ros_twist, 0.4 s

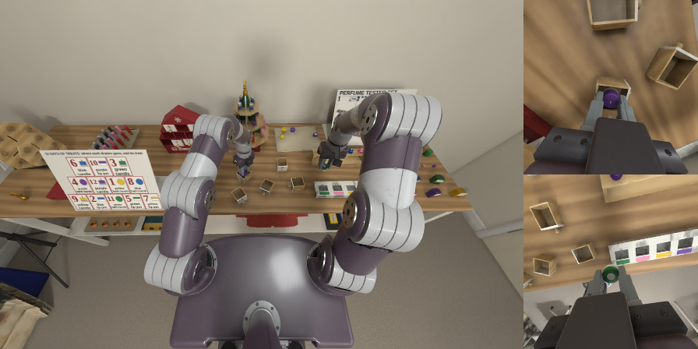R 449 -270 189, 0 0 -100, 1 -100 0, 29. L 512 89 56, -9 7 -99, -73 68 11, 28. Base. Head 0 57. Camera 13 -1 790, 54 0 -84, 0 -100 0

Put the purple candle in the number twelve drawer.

right_twist: {linear: {x: 0.000, y: 0.000, z: 0.000}, angular: {x: 0.00, y: 0.00, z: 0.00}}
right_gripper: {position: 0.000}
left_twist: {linear: {x: -0.001, y: 0.001, z: -0.014}, angular: {x: -0.03, y: -0.04, z: 0.00}}
left_gripper: {position: 0.000}
cmd_vel: {linear: {x: 0.000, y: 0.000}, angular: {z: 0.000}}
head: {pan: 0.00, tilt: 0.00}
